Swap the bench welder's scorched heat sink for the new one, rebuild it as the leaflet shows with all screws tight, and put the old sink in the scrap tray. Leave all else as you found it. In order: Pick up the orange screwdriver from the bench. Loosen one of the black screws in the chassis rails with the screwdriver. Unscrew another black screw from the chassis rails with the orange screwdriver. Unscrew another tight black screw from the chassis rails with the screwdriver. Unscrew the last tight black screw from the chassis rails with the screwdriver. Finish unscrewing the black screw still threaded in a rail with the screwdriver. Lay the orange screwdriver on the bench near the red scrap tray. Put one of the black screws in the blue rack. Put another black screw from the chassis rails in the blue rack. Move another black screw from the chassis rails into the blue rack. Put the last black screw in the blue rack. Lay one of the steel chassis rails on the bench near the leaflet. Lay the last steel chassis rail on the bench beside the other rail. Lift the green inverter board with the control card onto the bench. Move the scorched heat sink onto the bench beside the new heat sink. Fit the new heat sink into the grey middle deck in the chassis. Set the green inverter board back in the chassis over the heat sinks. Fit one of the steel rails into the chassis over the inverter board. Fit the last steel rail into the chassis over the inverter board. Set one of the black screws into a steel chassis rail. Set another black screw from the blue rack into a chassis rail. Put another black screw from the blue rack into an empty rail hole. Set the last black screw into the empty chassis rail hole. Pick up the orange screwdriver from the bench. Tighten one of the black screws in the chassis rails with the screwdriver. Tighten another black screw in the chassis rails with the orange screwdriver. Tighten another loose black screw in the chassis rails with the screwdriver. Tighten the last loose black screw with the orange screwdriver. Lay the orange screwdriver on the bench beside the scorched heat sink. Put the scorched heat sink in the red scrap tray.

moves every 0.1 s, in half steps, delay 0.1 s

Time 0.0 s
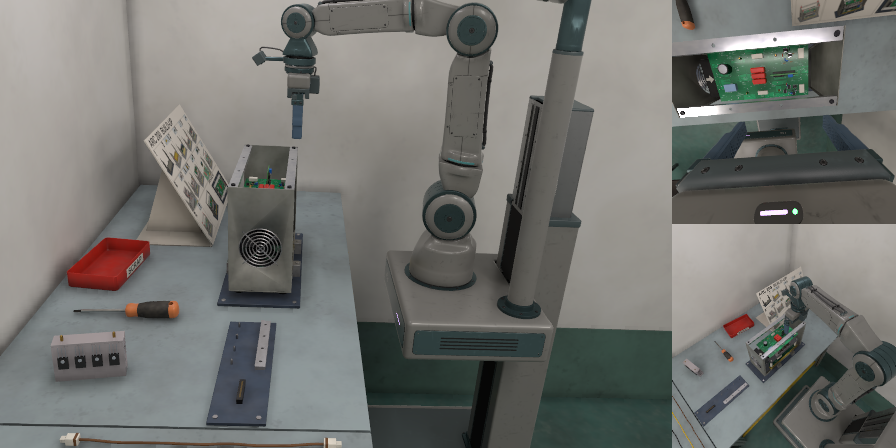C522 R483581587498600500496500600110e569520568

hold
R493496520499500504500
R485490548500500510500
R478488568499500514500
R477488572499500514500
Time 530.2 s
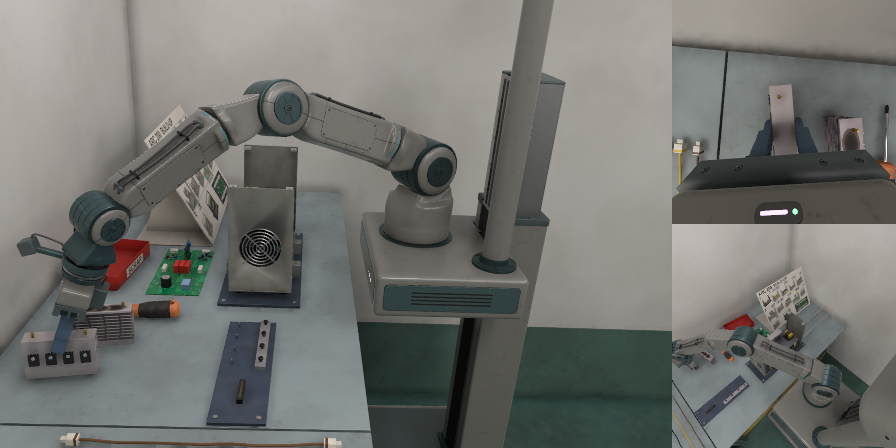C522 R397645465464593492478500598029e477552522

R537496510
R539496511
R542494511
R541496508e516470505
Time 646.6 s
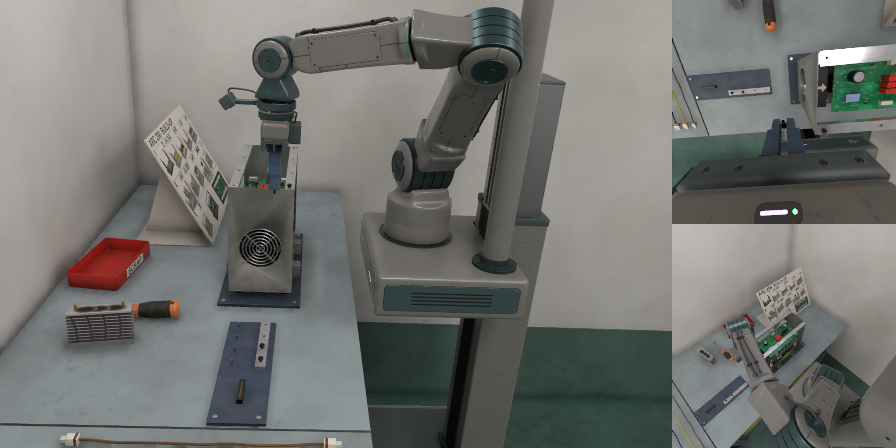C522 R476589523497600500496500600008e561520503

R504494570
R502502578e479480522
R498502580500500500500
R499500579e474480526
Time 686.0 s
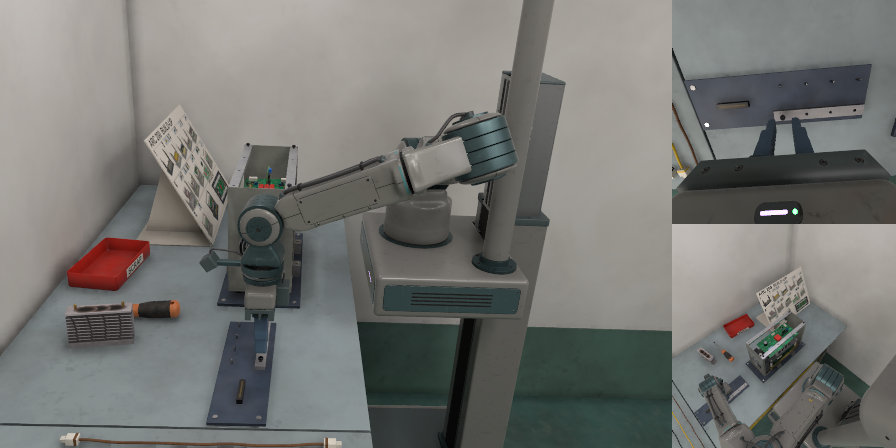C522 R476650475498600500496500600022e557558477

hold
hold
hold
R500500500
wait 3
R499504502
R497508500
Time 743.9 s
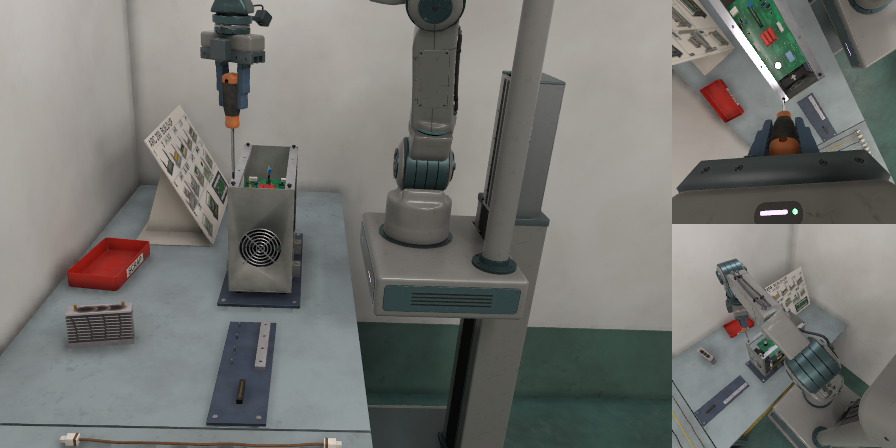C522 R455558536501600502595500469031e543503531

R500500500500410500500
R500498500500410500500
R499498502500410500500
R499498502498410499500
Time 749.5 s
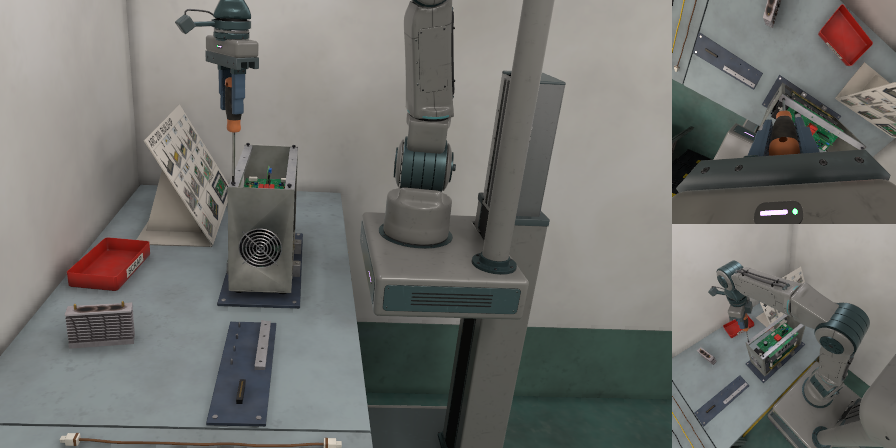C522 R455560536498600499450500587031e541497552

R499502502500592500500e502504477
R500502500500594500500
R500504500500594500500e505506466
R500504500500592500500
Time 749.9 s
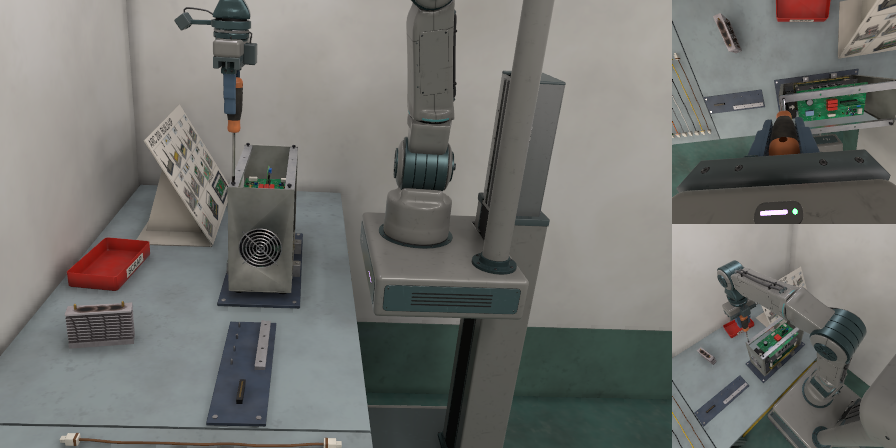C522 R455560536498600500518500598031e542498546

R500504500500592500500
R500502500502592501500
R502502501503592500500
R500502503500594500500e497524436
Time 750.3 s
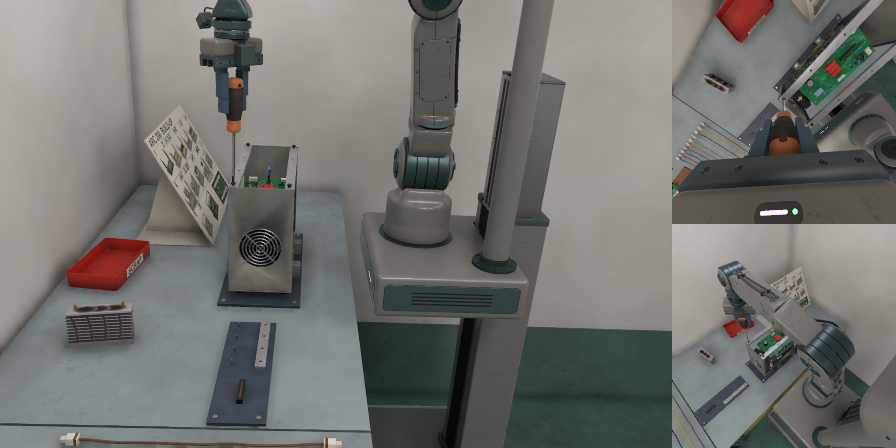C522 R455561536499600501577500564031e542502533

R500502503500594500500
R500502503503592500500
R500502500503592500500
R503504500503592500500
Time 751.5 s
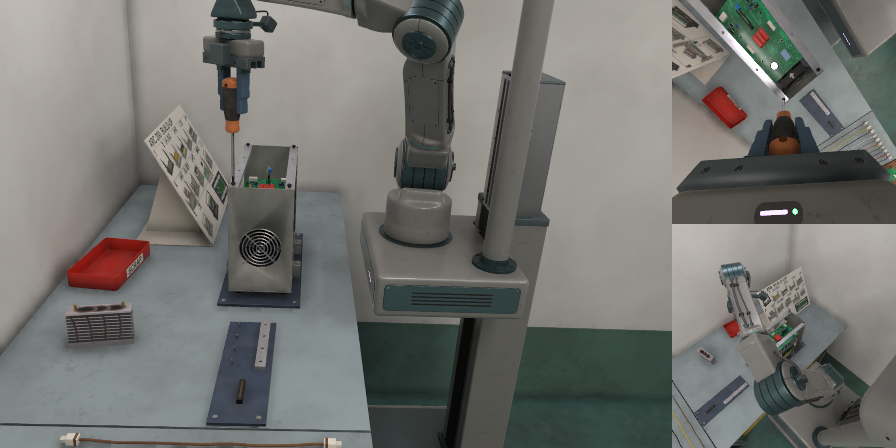C522 R455561536501600501582500443031e538515509

R500494500
R500488500
R500486500500494500500
R500490500500462500500
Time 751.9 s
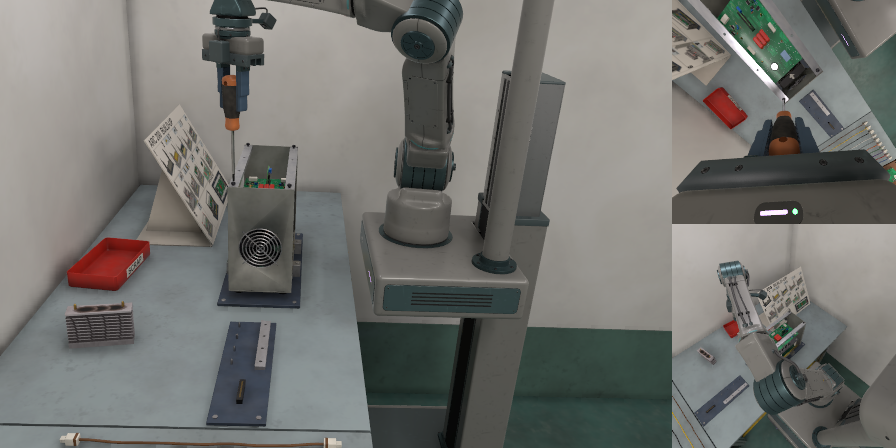C522 R455558536501600502585500448031e537515510

R500496500500426500500
R500500503500412500500
R500502503500410500500
R497500500500410500500
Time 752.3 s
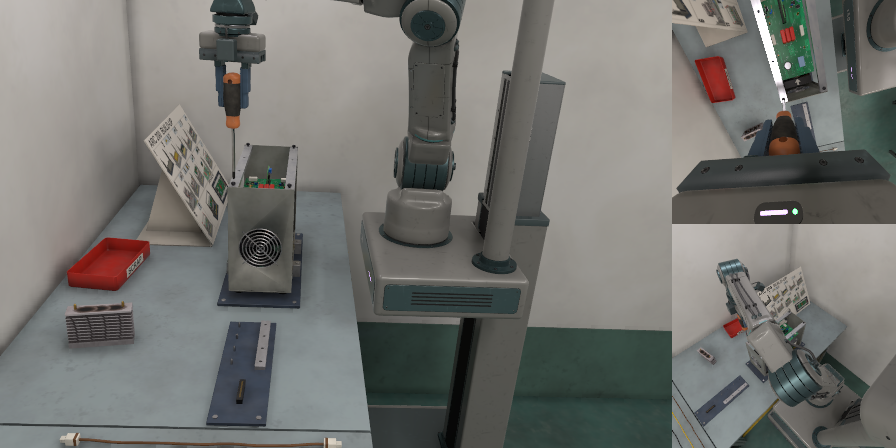C522 R455559536500600503599500511031e541507521

R497498500500408500500
R497498500499408502500
R500498500499410502500
R500498500500410500500
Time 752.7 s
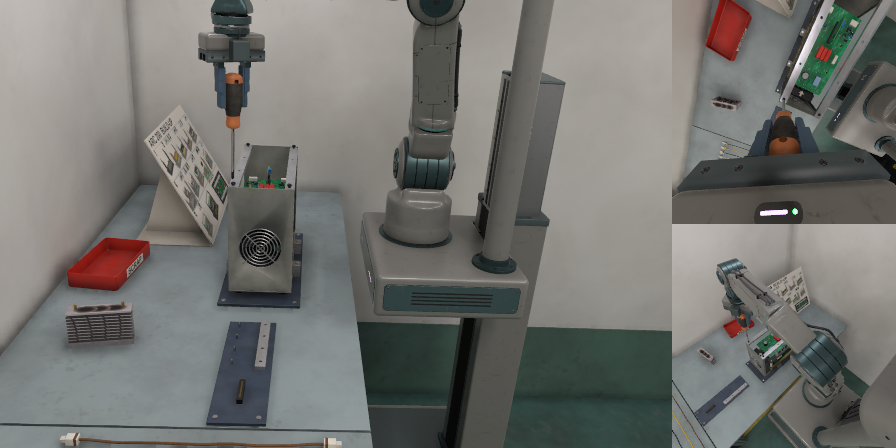C522 R455558536498600502575500566031e543501535

R498498499501410498500
R497498500500410500500
R500500500500410500500
R500500500500410500500
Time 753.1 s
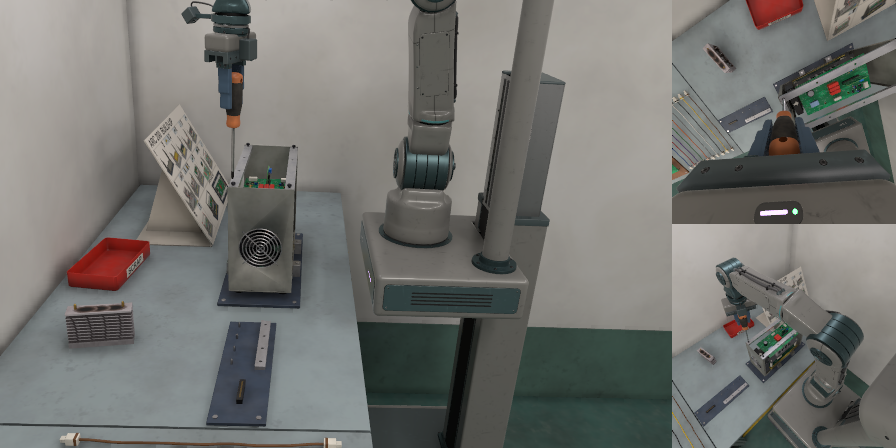C522 R455558536497600501517500599031e542498547

R498500499500408500500
R498500499500408500500
R501498498500410500500
R501498498500410500500e496498519
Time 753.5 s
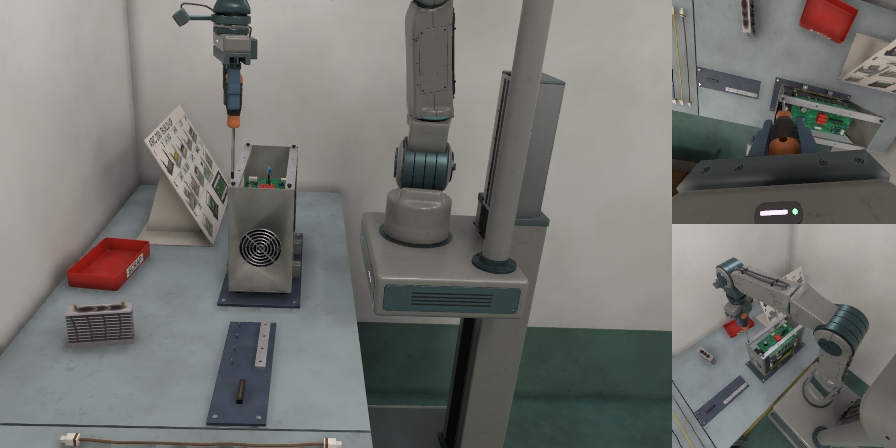C522 R455558536498600499443500582031e541497552

R500500500500408500500
R502500501500408500500
R503500500500410500500
R503500500500410500500
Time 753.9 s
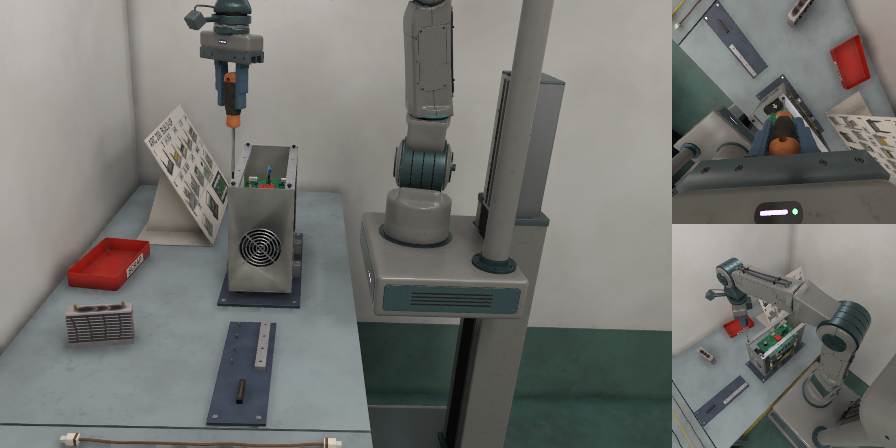C522 R455558536499600498406500535031e541496555

R501500498500408500500e497500510
R501498498500408500500
R500498500500410500500
R501500498500410500500
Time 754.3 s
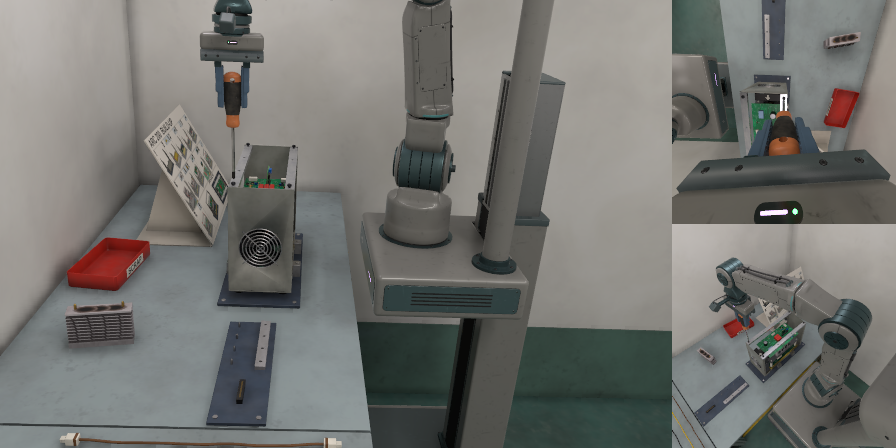C522 R455558536501600498405500468031e540496556

R503500500500408500500
R502500501500408500500
R502498501500416500500
R500498500500448500500
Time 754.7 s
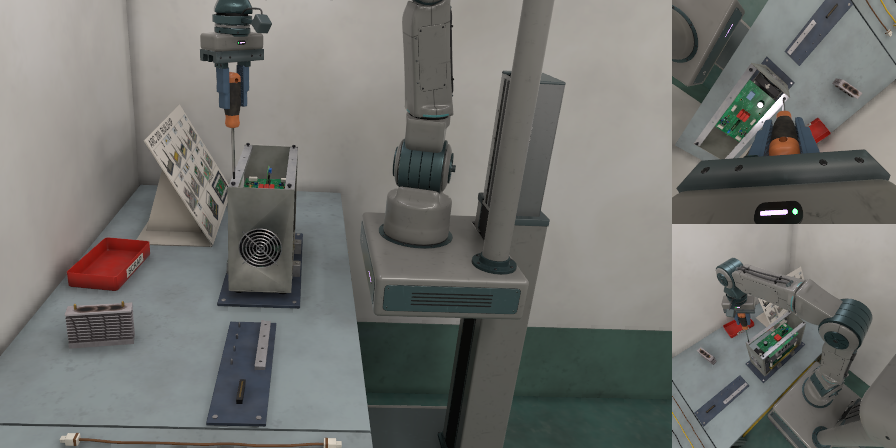C522 R455558536502600499450500413031e540496556

R500500500500480500500
hold
hold
hold
hold
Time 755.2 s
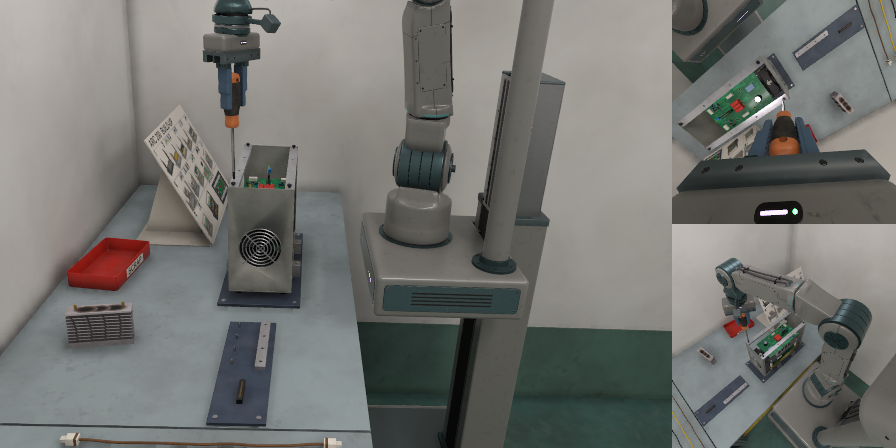C522 R455558536502600499454500411031e540496556

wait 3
R499502502
R497508500
R498508499
R500506500e500498510
R502506501
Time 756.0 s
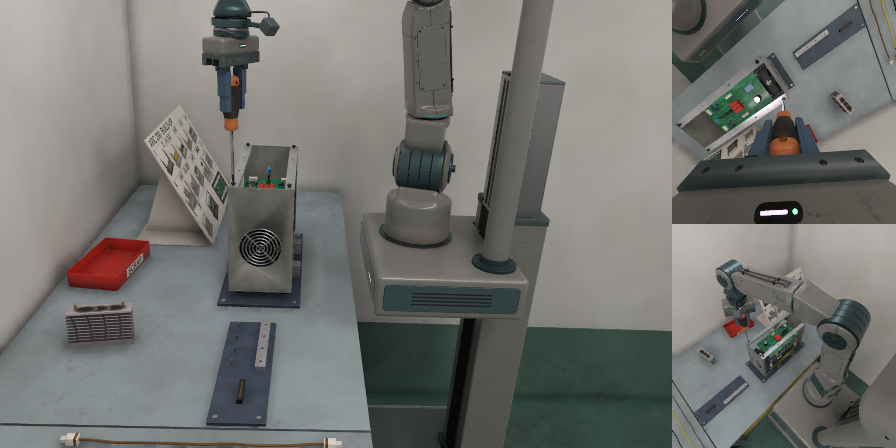C522 R455560536502600499454500411031e540496556

R500506503499502502500
R500504500500516500500
R498502499502530501500
R498502499500536500500
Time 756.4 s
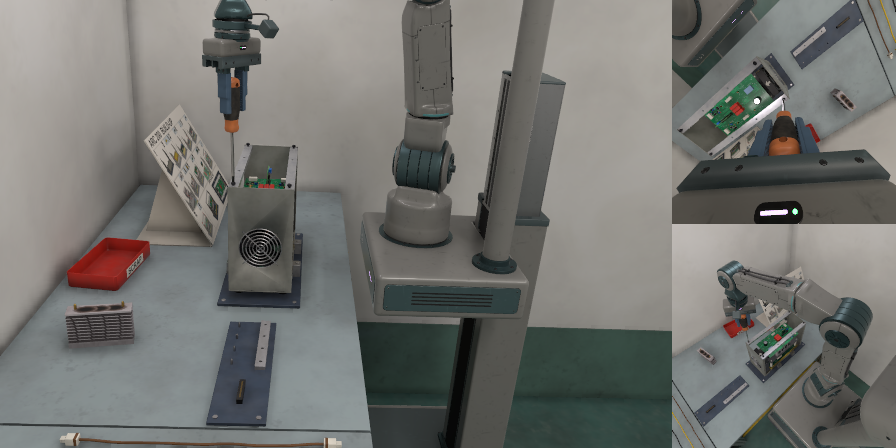C522 R455561536502600499444500417031e540496557

R500502500500540500500
R500502500500560500500
R500502500500582500500
R500502500500590500500
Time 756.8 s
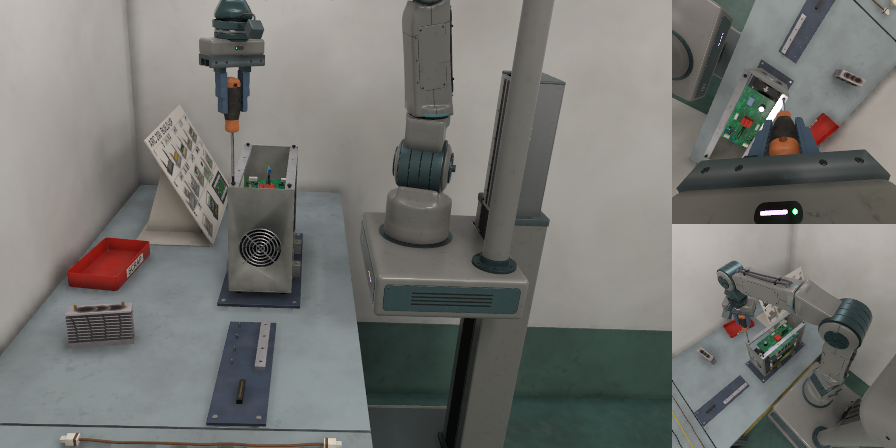C522 R455561536501600498413500450031e540496556

R498502499500592500500e499500494
R497502500501594498500
R496502502500594500500
R499502502500592500500e501502496
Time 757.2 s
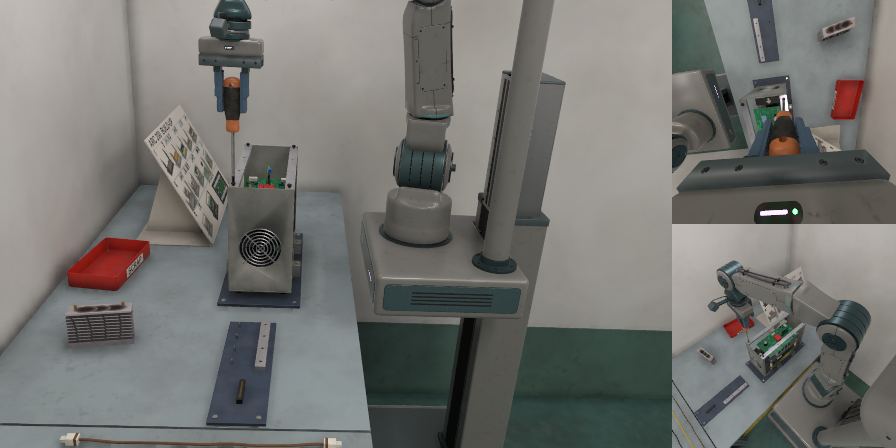C522 R455561536500600498402500518031e540496554

R499502502500592500500
R499502502500592500500e502500494
R500502500502592501500
R500502500502592501500
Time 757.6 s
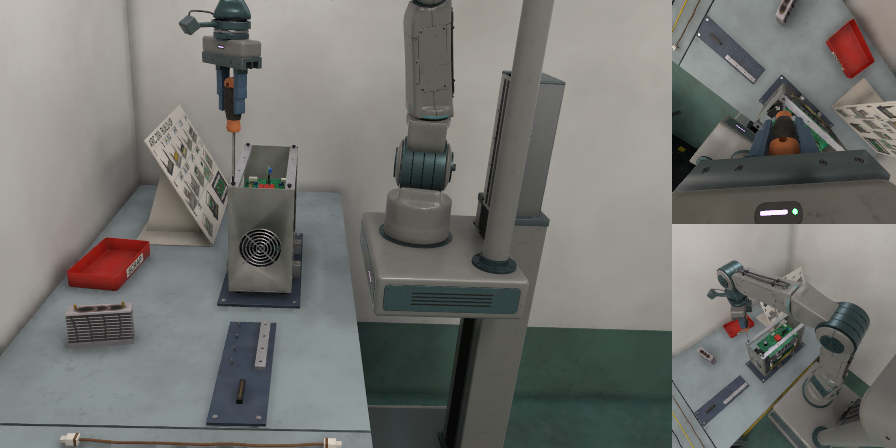C522 R455561536498600498436500577031e541497553

R499502502500594500500e501504481
R499502502500594500500
R499502502500592500500
R499504502500592500500e504508464
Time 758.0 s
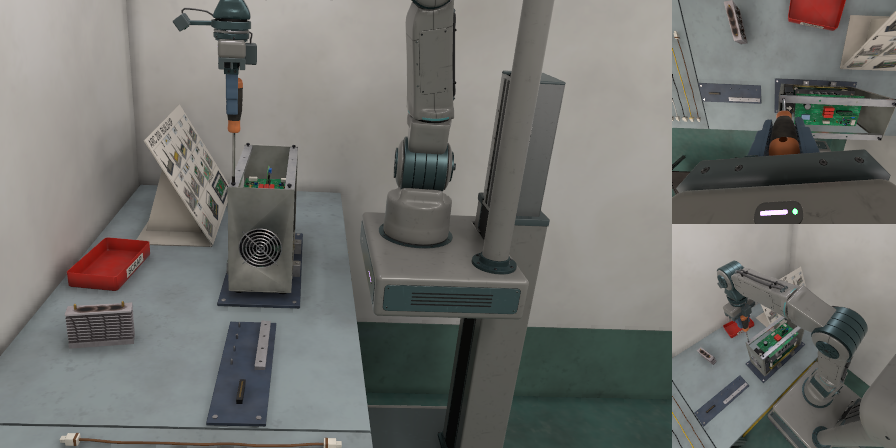C522 R455561536498600499501501600031e542498547

R500504503502592501500
R500504503502592501500
R500502503503594500500
R502502501503594500500
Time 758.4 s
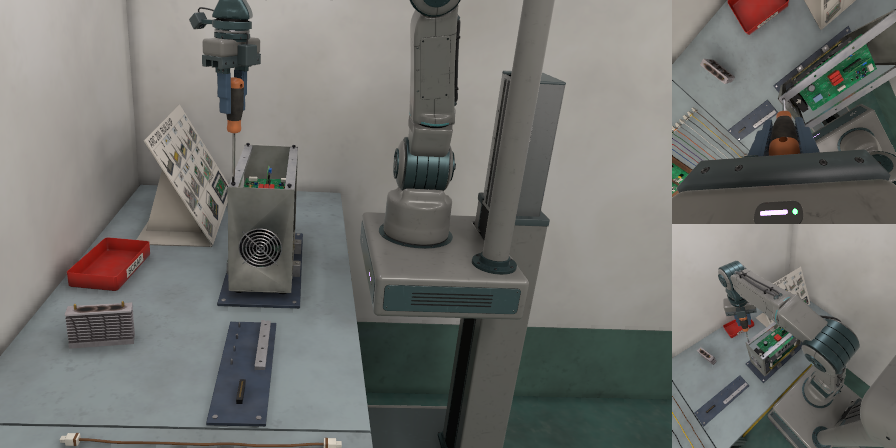C522 R455561536499600501572500570031e542501536

R502502501503592500500
R502502501503592500500
R502502501503592500500
R502502501503592500500
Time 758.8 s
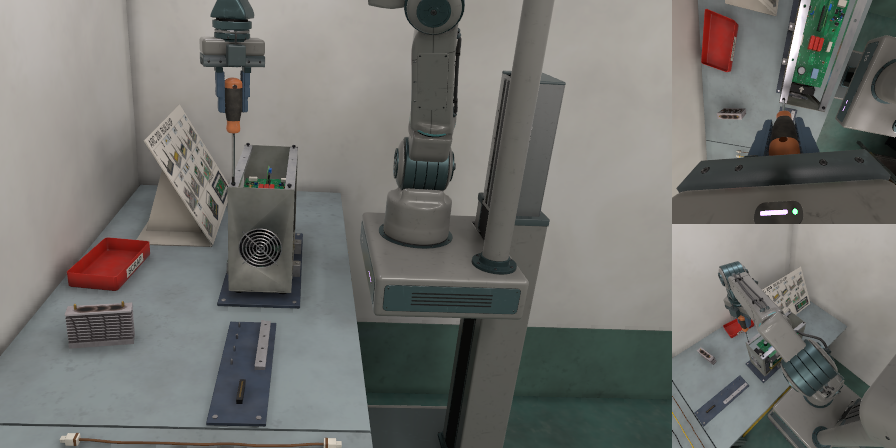C522 R455561536500600501600500508031e541507522

R503502500503592500500
R503502500503592500500
R503502500503586500500
R502502501501554498500
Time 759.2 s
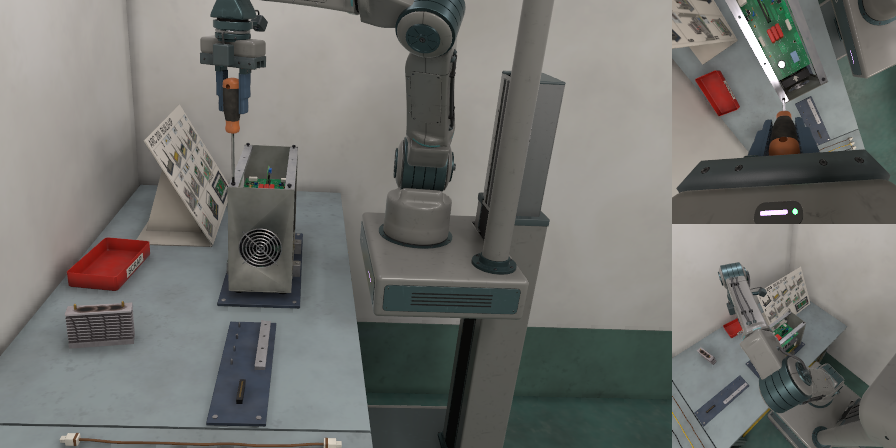C522 R455561536501600502587500451031e538515510

R502502501501520498500
hold
hold
R502498501
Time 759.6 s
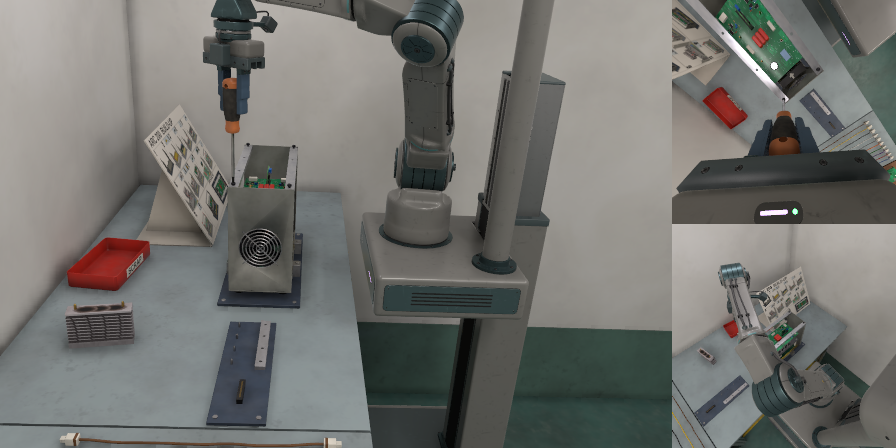C522 R455561536501600501582500443031e538517508

R500492503
R500486503
R500486503500492500500
R500492500500460500500
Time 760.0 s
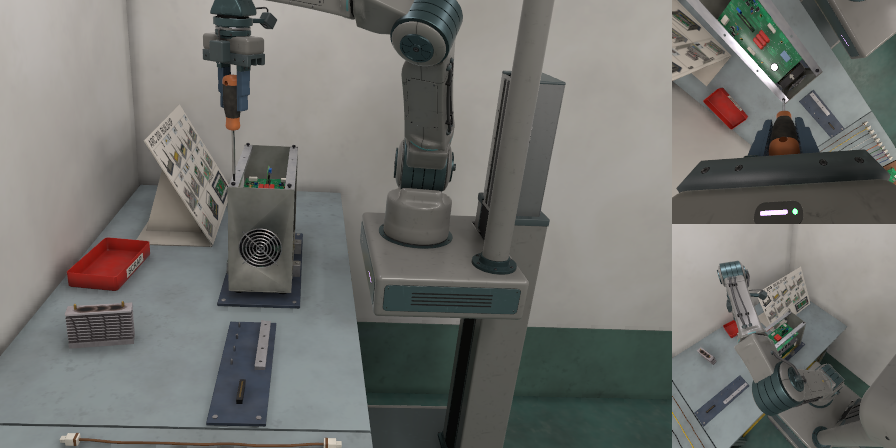C522 R455559536501600502583500445031e537516509

R500496500500428500500
R499498502500412500500
R498500503500410500500
R497500500500410500500
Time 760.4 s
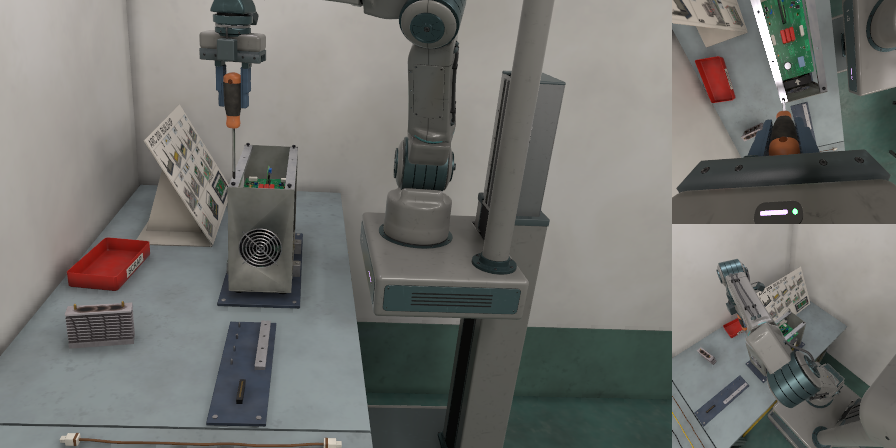C522 R455558536500600503600500502031e541508520

R497498500500408500500
R499498502500408500500
R500500500498410499500
R500500497498410499500
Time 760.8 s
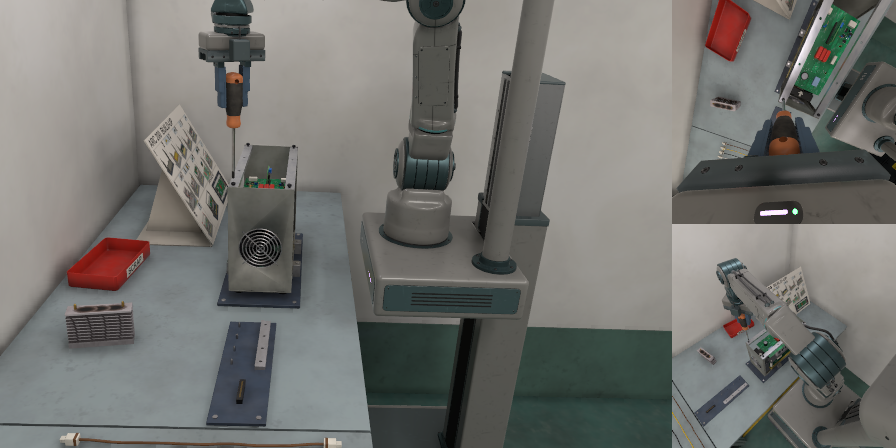C522 R455558536499600502576500566031e543501534

R498498499499410502500
R498498499499410502500
R500500500500410500500
R498500499500410500500
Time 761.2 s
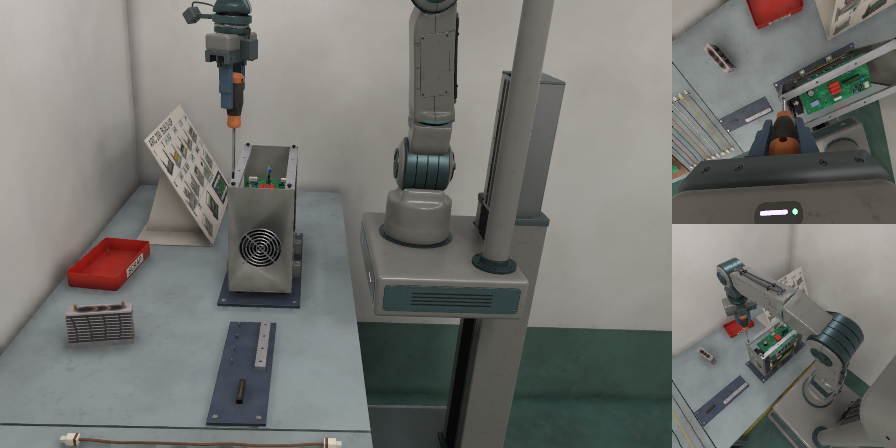C522 R455558536498600500508500600031e542498547

R501500498500408500500
R501500498500408500500
R500500500500410500500
R500498500500410500500
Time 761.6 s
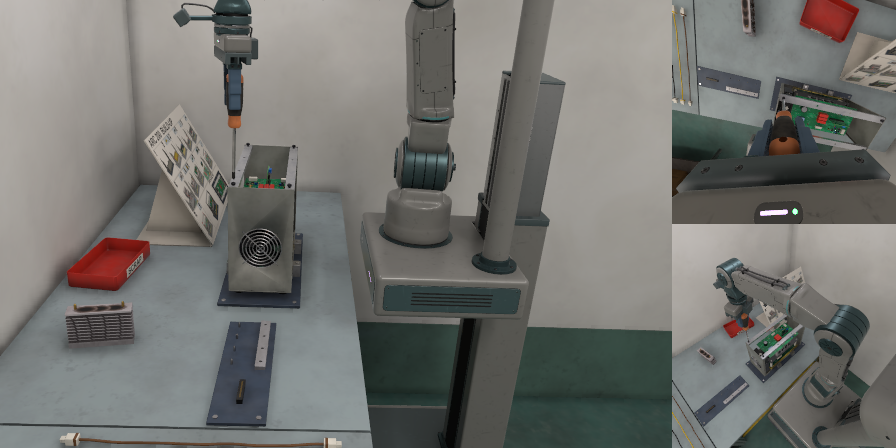C522 R455558536498600499450500587031e541497552

R501498498500408500500
R501500498500408500500e497496518
R501500498500410500500
R502500501500410500500
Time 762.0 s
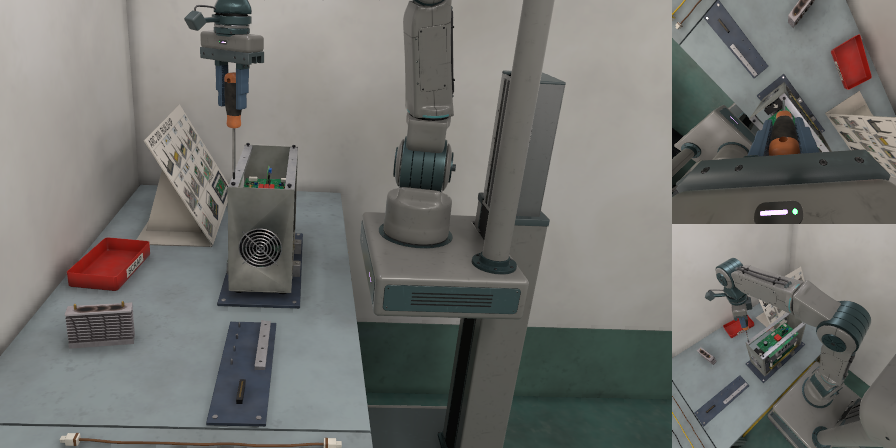C522 R455558536499600498406500535031e541496555

R502500497500408500500
R501498498500408500500
R502498501500410500500
R500500503499410502500
